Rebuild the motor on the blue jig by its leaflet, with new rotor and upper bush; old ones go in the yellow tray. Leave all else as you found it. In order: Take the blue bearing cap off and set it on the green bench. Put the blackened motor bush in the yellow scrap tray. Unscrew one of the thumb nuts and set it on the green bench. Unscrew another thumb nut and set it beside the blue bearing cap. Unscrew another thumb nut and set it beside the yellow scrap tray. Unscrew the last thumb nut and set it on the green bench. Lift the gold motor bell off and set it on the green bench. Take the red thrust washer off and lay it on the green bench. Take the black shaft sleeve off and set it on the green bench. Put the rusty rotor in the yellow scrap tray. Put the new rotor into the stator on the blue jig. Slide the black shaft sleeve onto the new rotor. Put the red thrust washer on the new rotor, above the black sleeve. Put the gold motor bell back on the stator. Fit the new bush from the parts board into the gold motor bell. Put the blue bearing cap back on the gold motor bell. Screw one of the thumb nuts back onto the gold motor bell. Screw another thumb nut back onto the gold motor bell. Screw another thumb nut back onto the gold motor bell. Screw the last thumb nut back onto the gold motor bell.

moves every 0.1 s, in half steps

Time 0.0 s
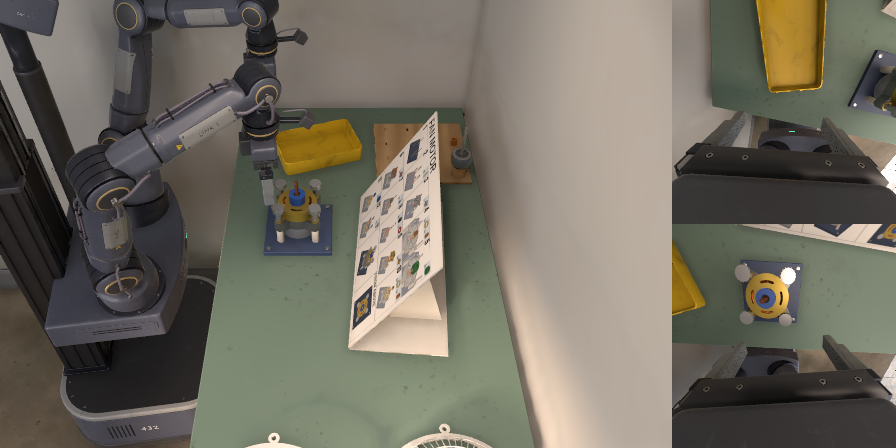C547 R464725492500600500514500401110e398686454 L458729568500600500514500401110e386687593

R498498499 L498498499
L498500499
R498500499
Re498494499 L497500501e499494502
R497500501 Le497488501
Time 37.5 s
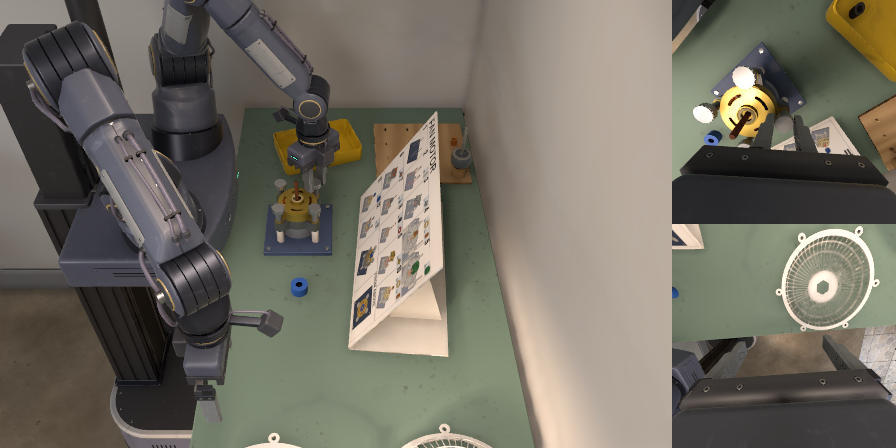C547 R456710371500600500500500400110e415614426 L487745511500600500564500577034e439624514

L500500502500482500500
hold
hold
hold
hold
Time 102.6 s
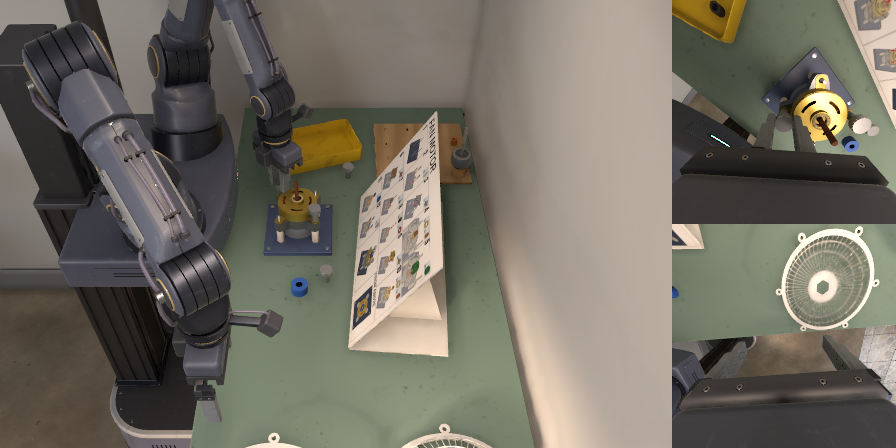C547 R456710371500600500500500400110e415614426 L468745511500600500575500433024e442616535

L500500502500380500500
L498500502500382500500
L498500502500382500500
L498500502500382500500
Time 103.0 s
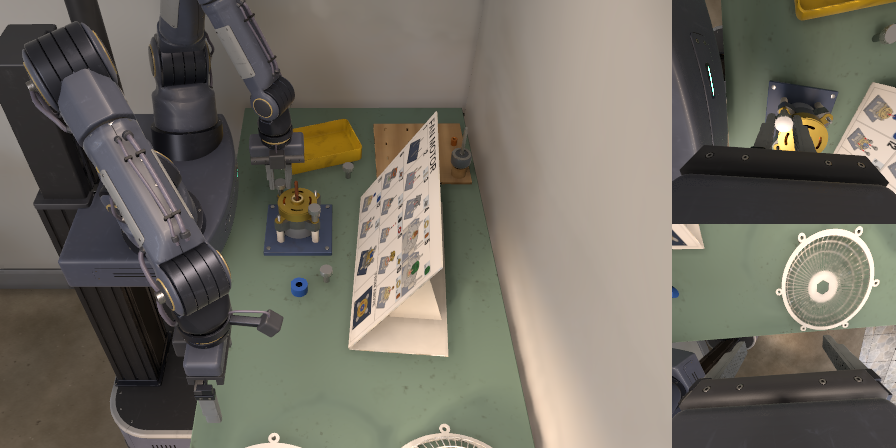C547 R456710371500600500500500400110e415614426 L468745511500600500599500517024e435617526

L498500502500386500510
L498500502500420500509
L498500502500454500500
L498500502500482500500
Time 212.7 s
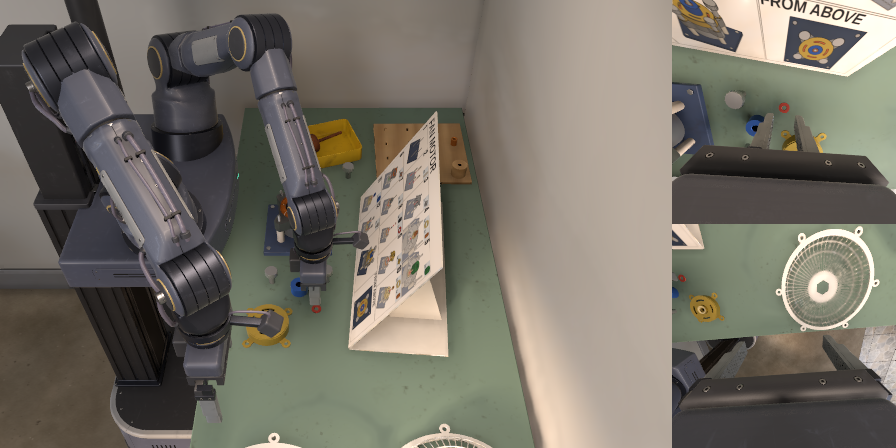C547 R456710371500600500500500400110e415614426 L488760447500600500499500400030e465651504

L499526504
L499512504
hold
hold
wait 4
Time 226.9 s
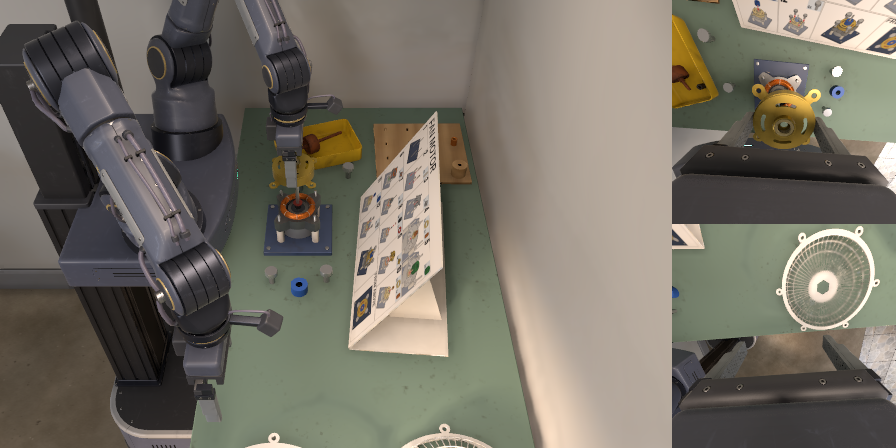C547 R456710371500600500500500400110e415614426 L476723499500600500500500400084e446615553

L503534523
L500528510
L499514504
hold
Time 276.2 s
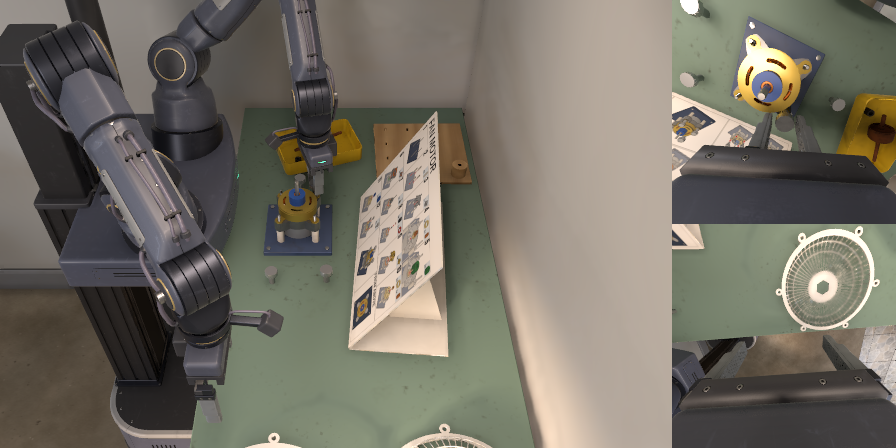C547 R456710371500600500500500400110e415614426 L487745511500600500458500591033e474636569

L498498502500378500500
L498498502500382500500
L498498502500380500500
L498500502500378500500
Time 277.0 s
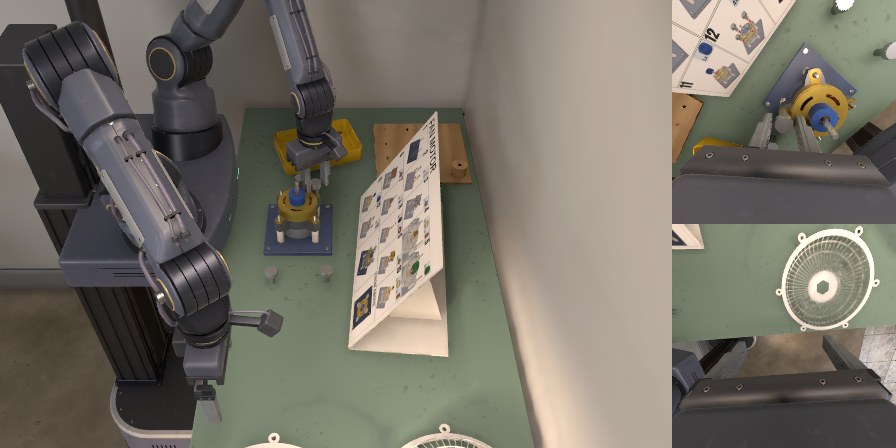C547 R456710371500600500500500400110e415614426 L487745511500600500421500439033e465626555

L498498502500382500500
L498498502500380500500
L500500502500378500500
L500500502500380500500
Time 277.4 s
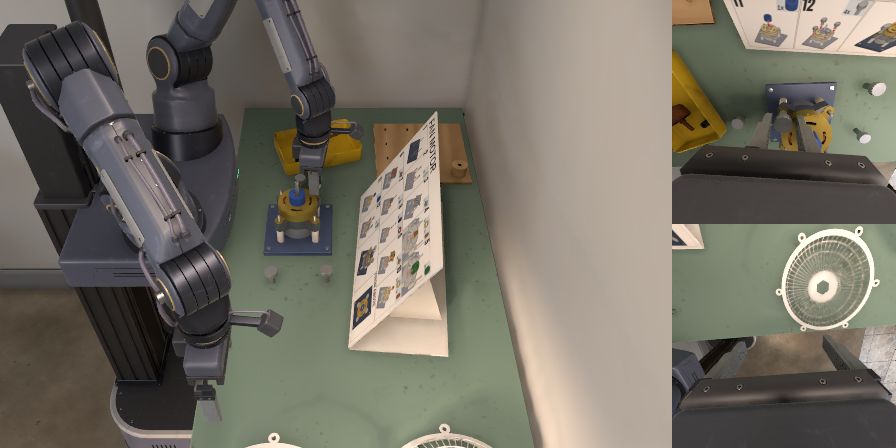C547 R456710371500600500500500400110e415614426 L487745510500600500498500400033e459623547

L497498504500382500500
L498498502500380500500
L498500502500380500500e477494465
L498500502500382500500
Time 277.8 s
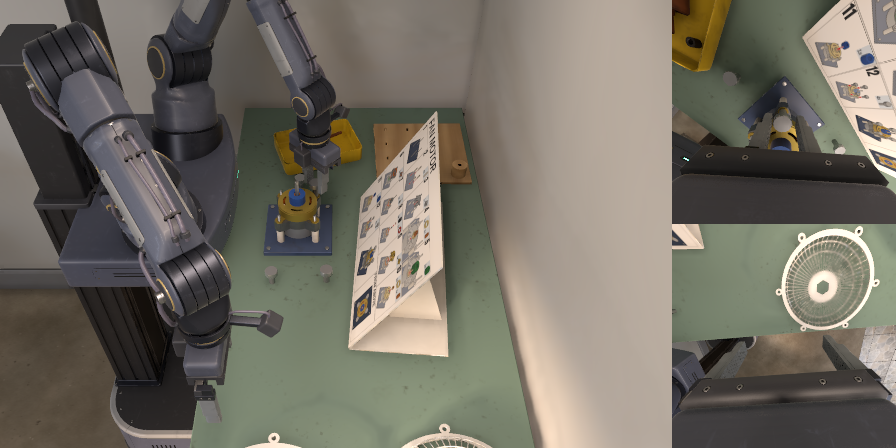C547 R456710371500600500500500400110e415614426 L487745510500600500577500436033e454621539

L497498504500380500500
L498498502500382498500
L498500502500380498500
L498500502500384500500
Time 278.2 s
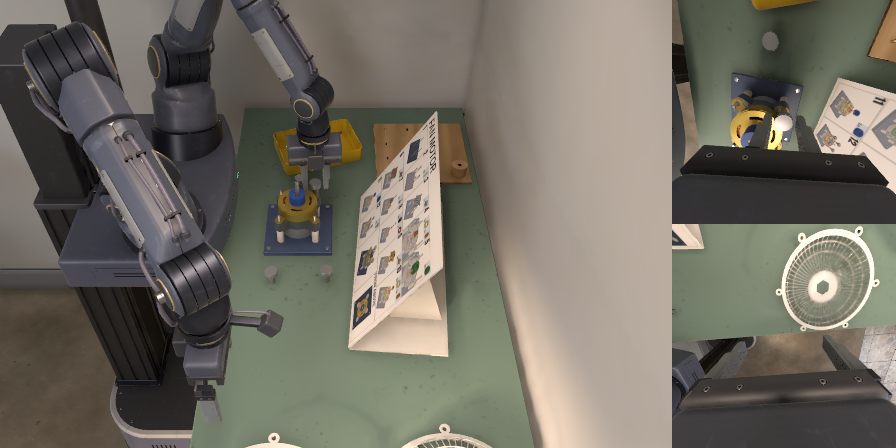C547 R456710371500600500500500400110e415614426 L487745510500600500598500521033e448621529

L497498504500382500500
L500498502500390500467
L498500502500420500500e485506474
L500500502500456500500
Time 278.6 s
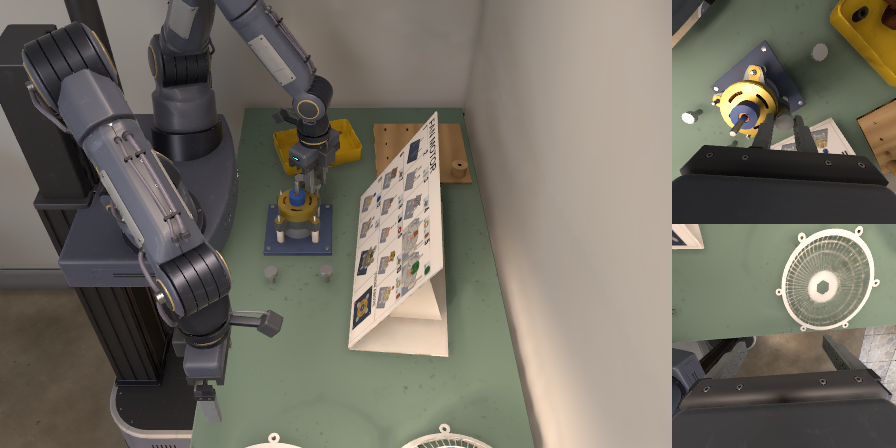C547 R456710371500600500500500400110e415614426 L487745510500600500562500579025e443622521

L497498504500482500500
hold
hold
hold
L498498502500500500500
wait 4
L495498503
hold
hold
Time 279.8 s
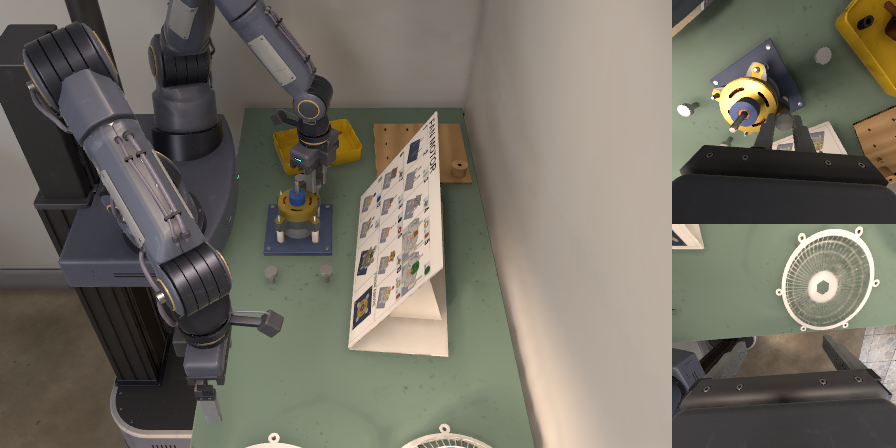C547 R456710371500600500500500400110e415614426 L487745511500600500558500582024e443623520

L495498503500536500500
L495498503500572500500
L495498503500600500500
L497498504500614500500
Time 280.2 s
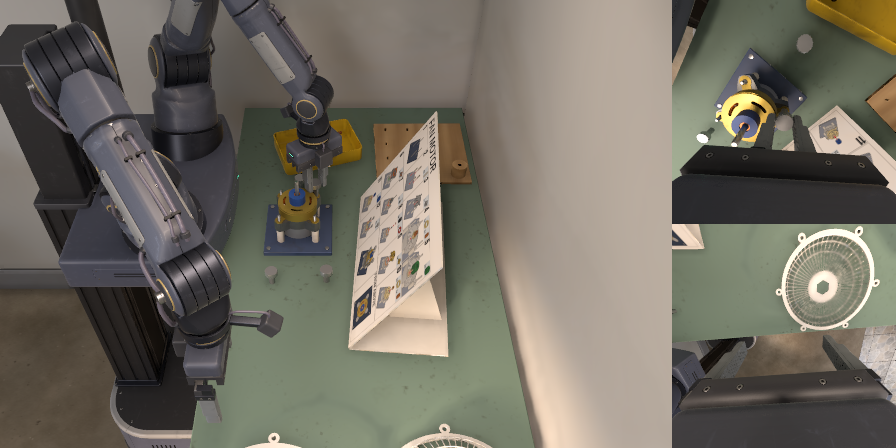C547 R456710371500600500500500400110e415614426 L487745510500600500588500548024e445621525

L497498504500618500500
L497498504500622500500
L499498504500620500500
L499498504498620500500
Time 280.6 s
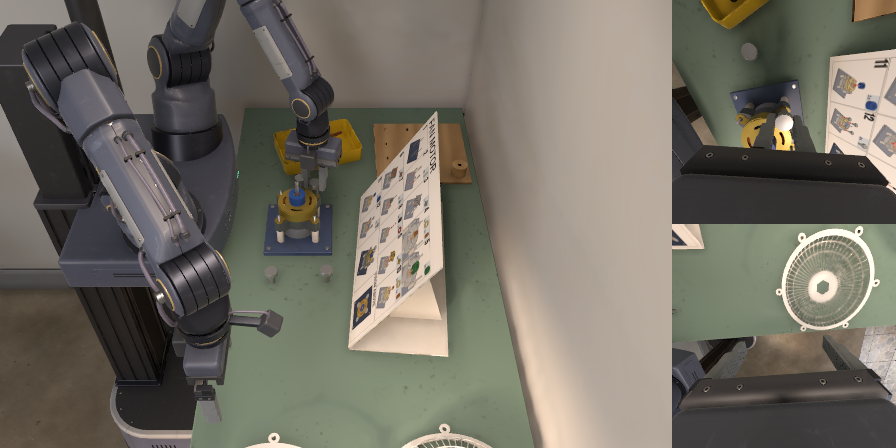C547 R456710371500600500500500400110e415614426 L486745510500600500593500462024e451621534

L499498504498620500500
L501498504500622500500
L502498502500620500500
L502498502500618500500
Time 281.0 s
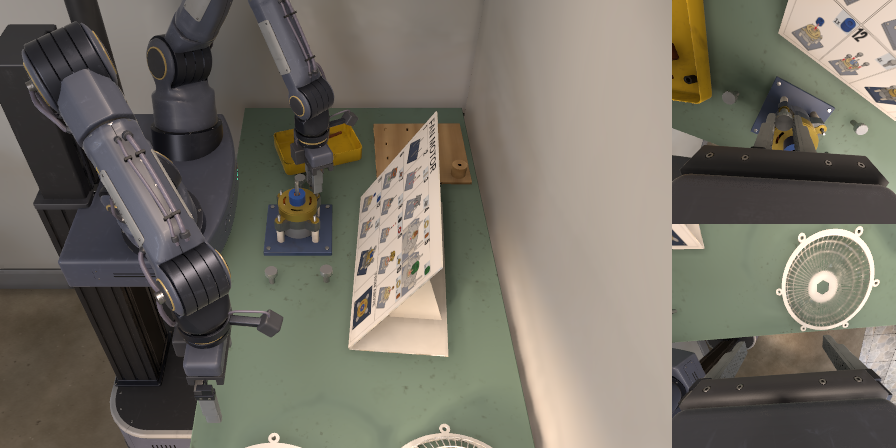C547 R456710371500600500500500400110e415614426 L486745511500600500528500404024e457622543

L502498502500620500500
L502498500500622500500
L502498500498620500500e530516543
L502498500498618500500
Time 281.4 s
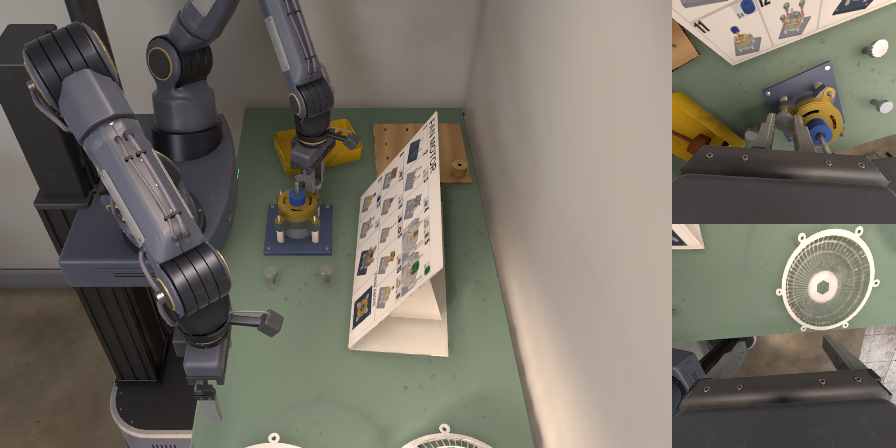C547 R456710371500600500500500400110e415614426 L486745511500600500443500418024e462624552

L502498498498622500500
L500498498498618500500
L500498498498622500500
L500498498498622500500
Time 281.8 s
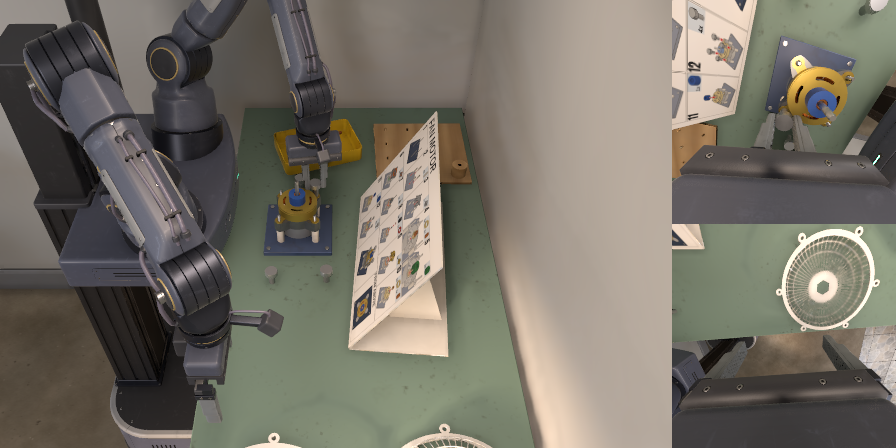C547 R456710371500600500500500400110e415614426 L487745511500600500400500494024e467628559

L498498498498620500500
L498498498498620500500
L496498497500618500500
L496498497500620500500
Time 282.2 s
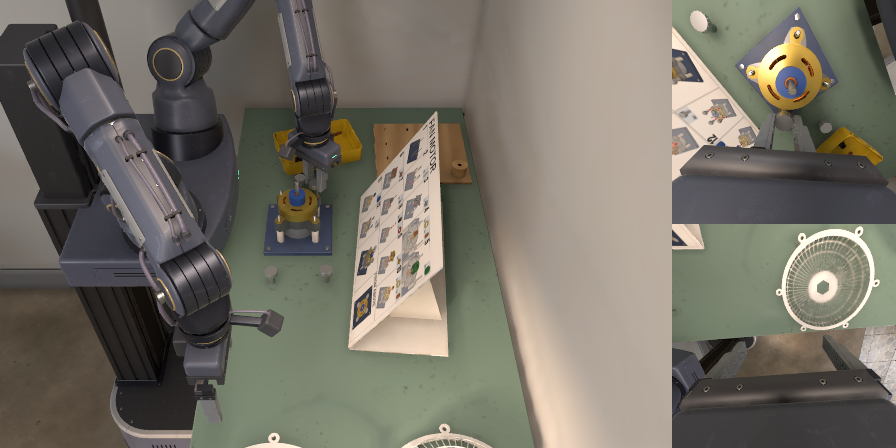C547 R456710371500600500500500400110e415614426 L487745511501600500433500574024e472633566

L496498499500620502500
L496498499500620502500
L496498499500620500500e524534532
L496498501500620500500
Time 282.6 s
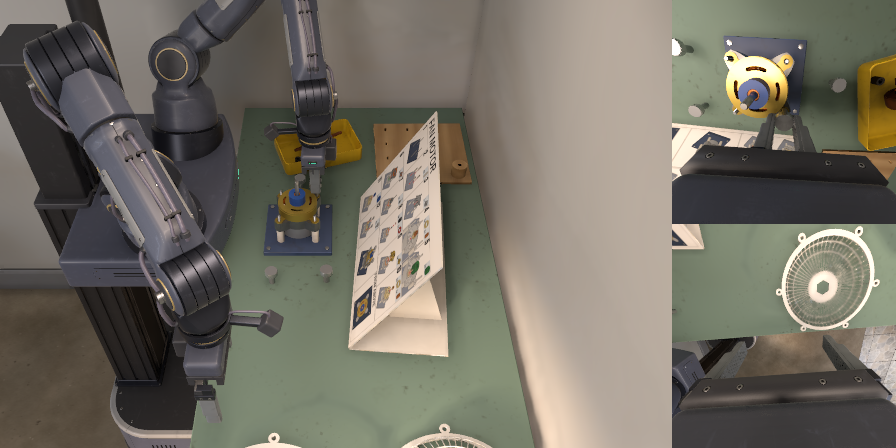C547 R456710371500600500500500400110e415614426 L487745511501600500515500599024e476639572

L496498501500622500500
L496498501500614500510
L495498503500580500509
L497498504500544500500
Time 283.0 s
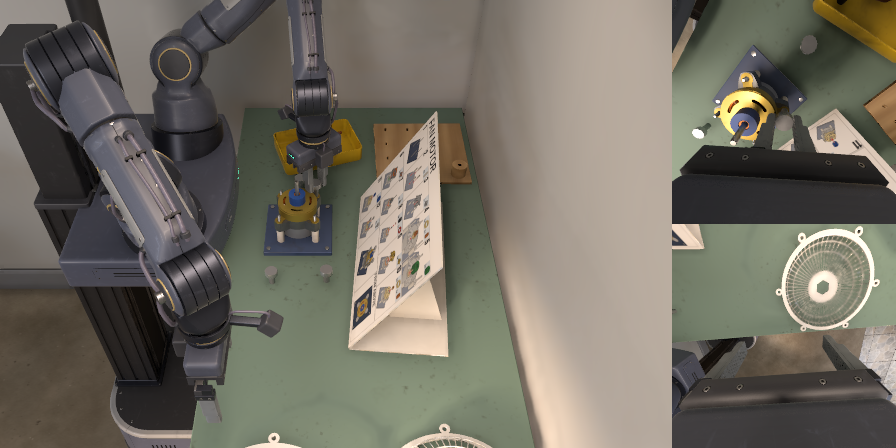C547 R456710371500600500500500400110e415614426 L487745511500600500581500559028e480644576

L497498504500518500500
L498500502
hold
L498500502500500500500
hold
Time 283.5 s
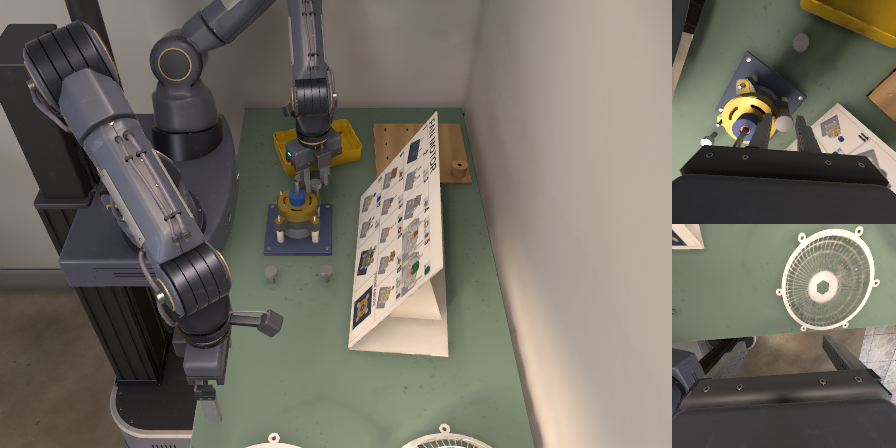C547 R456710371500600500500500400110e415614426 L487745511500600500586500552033e480645577

hold
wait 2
L500498502500466500500
L500498502500428500500
L498498500500402500500
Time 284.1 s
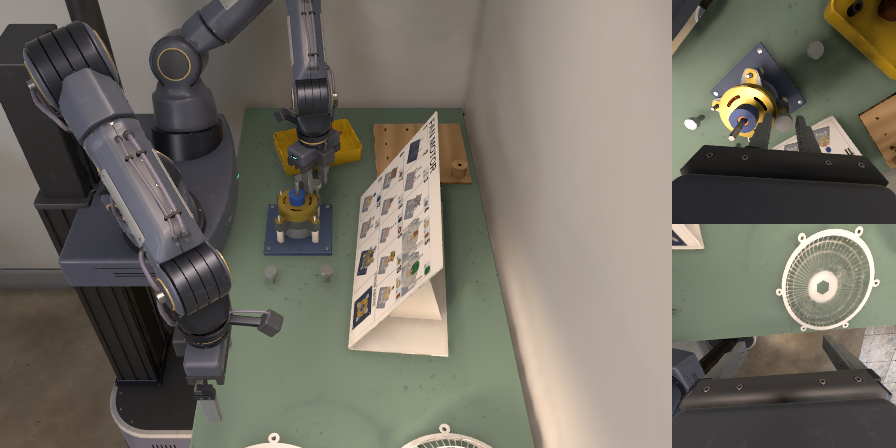C547 R456710371500600500500500400110e415614426 L487745511500600500563500578033e479643575

L498498502500388500500
L498498502500382500500
L498500502500382500500
L498500502500380500500e484478478
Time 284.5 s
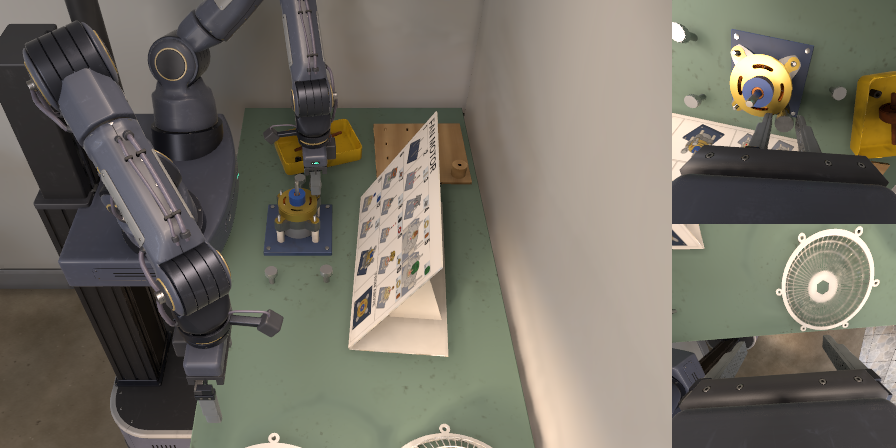C547 R456710371500600500500500400110e415614426 L487745511500600500480500598033e475637570

L500498502500378500500
L500498502500380500500
L498498502500382500500
L498498502500382500500
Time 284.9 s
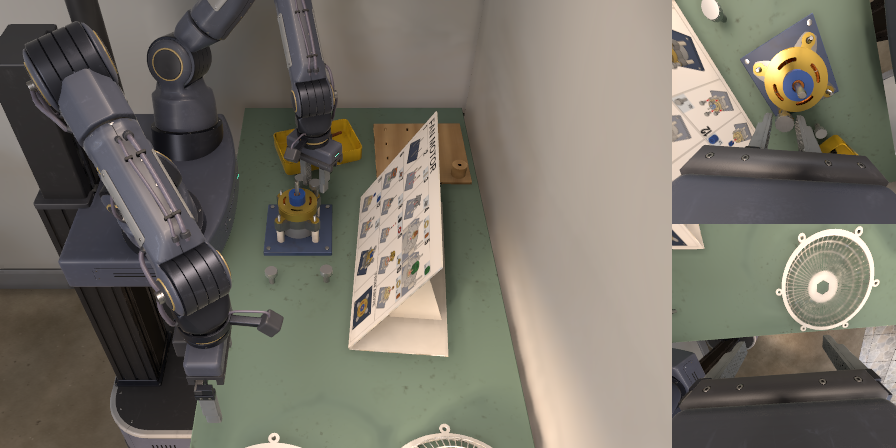C547 R456710371500600500500500400110e415614426 L487745511500600500411500546033e471632564

L498498502500380500500
L498498502500378500500
L498498502500380500500
L498500502500384500500
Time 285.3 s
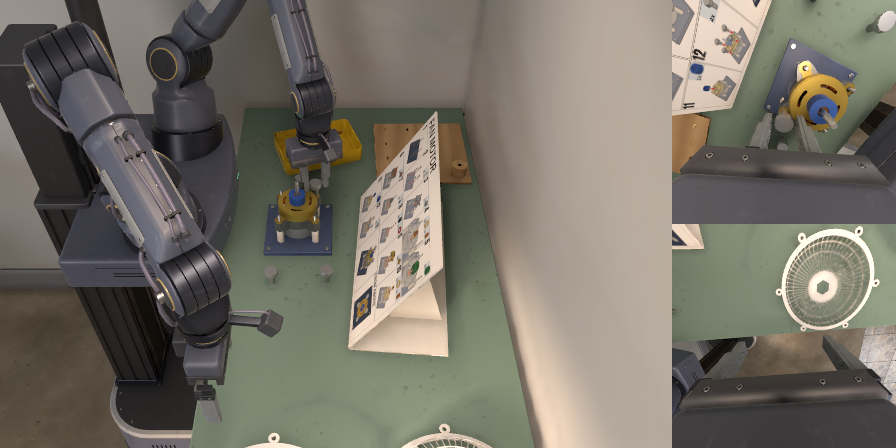C547 R456710371500600500500500400110e415614426 L487745511500600500409500458033e466627557

L498500502500382500500
L498498502500382500500
L498498502500380500500
L500498502500378500500
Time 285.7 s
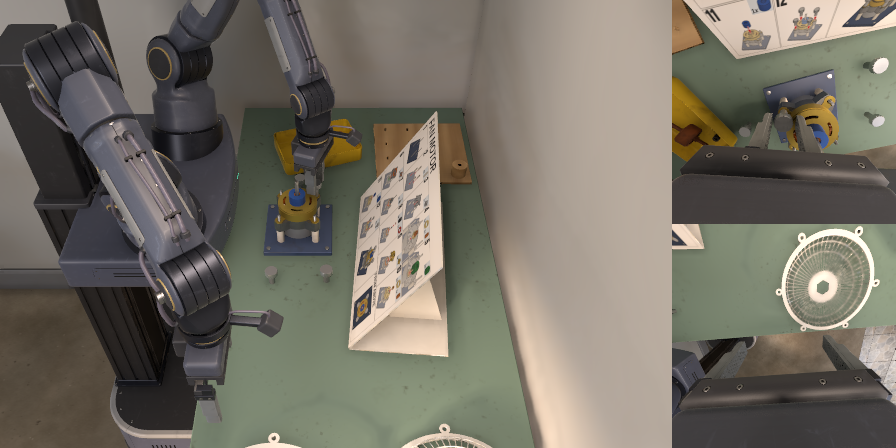C547 R456710371500600500500500400110e415614426 L487745511500600500475500403033e461623550

L500500502500382500500
L497500504500380500500
L498498502500382500500e478492467
L498498502500380500500
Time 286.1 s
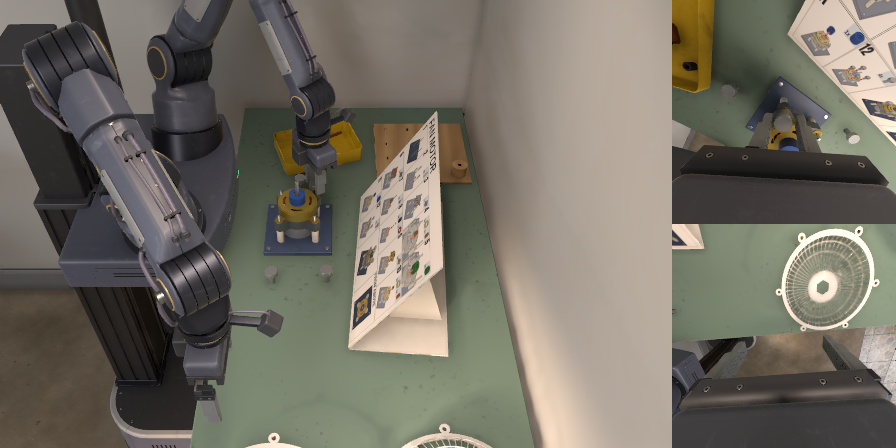C547 R456710371500600500500500400110e415614426 L487745511500600500561500421033e456621542

L498500502500380500500
L498500502500382500500
L498498502500380498500
L497498504500384498500
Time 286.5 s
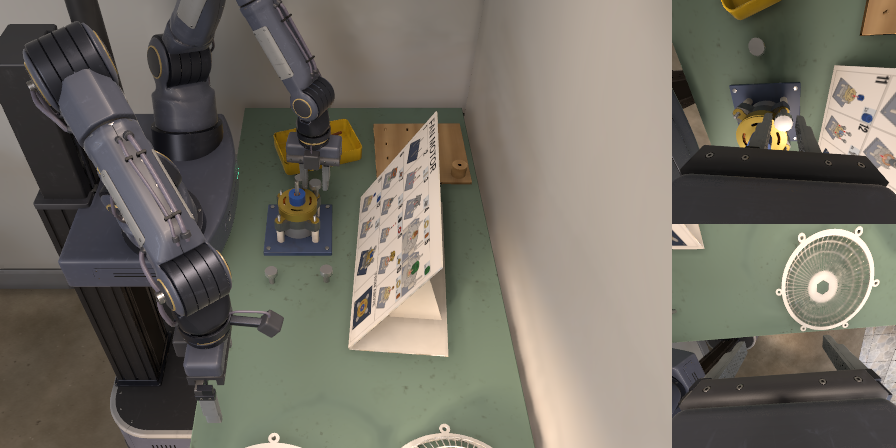C547 R456710371500600500500500400110e415614426 L487745510500600500600500498033e450621532

L497498504500382500500
L498500502500380500500
L500500500500388500467
L498500502500420500500
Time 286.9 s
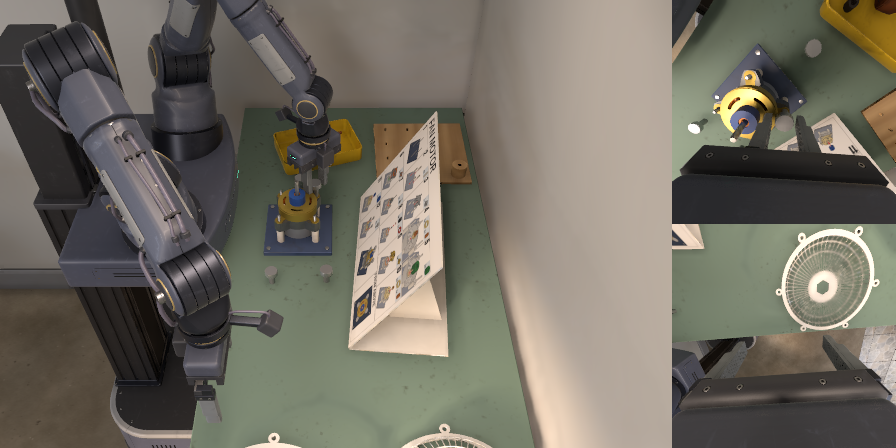C547 R456710371500600500500500400110e415614426 L487745510500600500568500573033e444622522

L497498504500456500500
L497498504500482500500
L498498502500496500500
hold
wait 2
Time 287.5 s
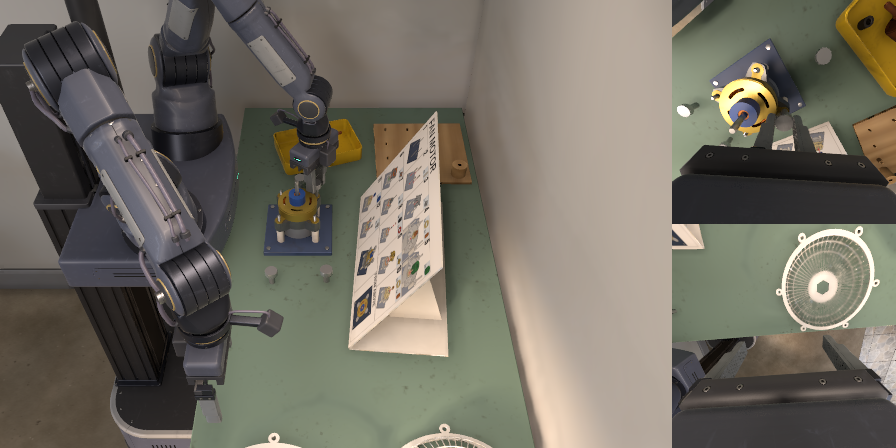C547 R456710371500600500500500400110e415614426 L487745511500600500558500582024e442623520

hold
L498498502500536500500
L498498502500572500500
L497498504500598500500
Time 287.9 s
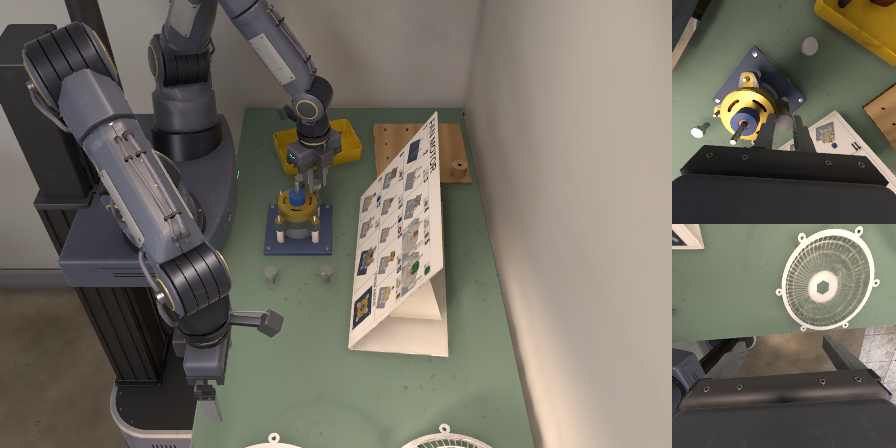C547 R456710371500600500500500400110e415614426 L487745511500600500583500556024e444622522

L497498504500612500500
L497500504500616500500
L497500504500616500500
L499500504500620500500
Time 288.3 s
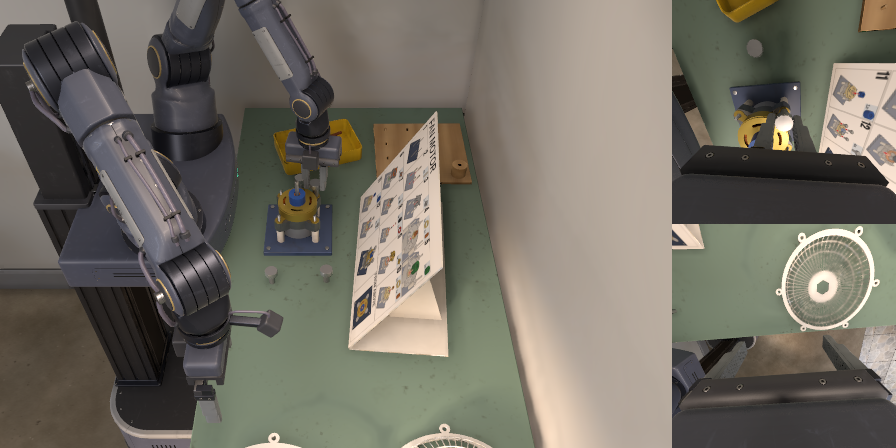C547 R456710371500600500500500400110e415614426 L487745510500600500596500472024e450621531

L499500504500620500500
L500500502500618500500
L500498502500620500500
L500498502500620500500
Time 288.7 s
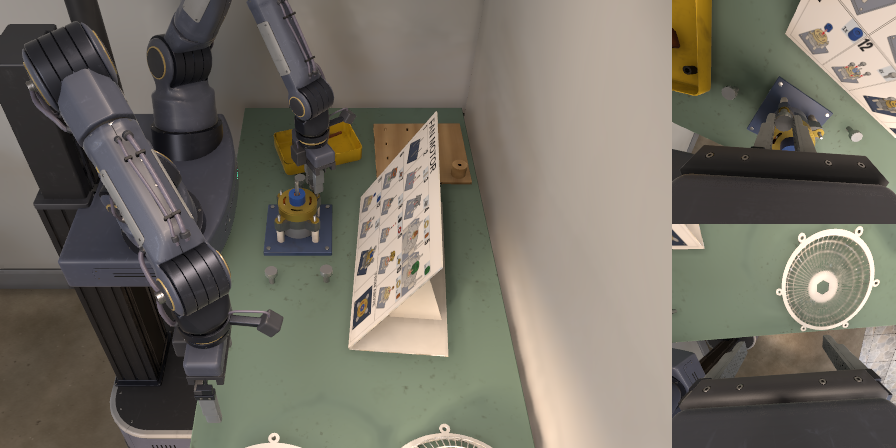C547 R456710371500600500500500400110e415614426 L486745511500600500537500407024e455621540

L502500502500618500500
L502500502500618500500
L502500500500618500500
L502500500500620500500
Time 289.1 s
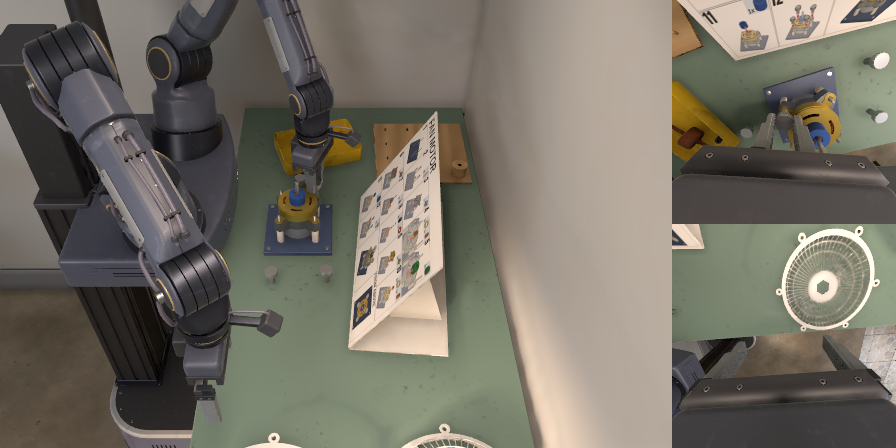C547 R456710371500600500500500400110e415614426 L486745511500600500452500412024e461623549

L500498500500620500500
L500498500500620500500
L500498500500618500500
L500500498500618500500e529524539
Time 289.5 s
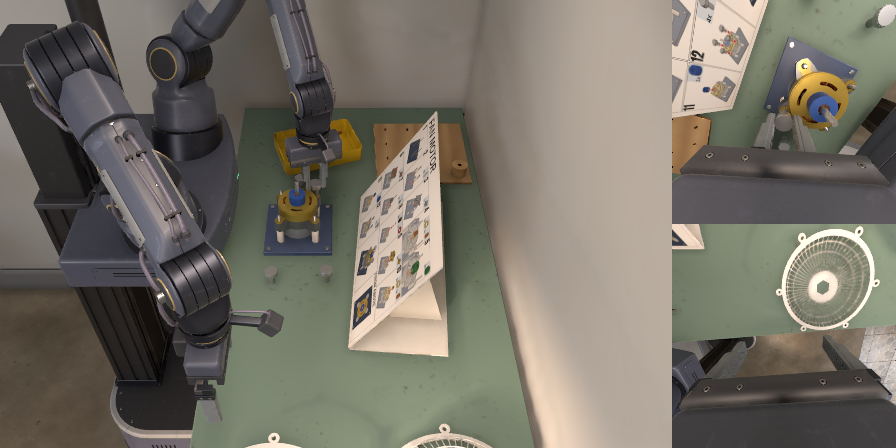C547 R456710371500600500500500400110e415614426 L487745511500600500402500483024e466627557

L500500498500620500500
L498500498500622500500
L498500498500622500500
L498500500500618500500
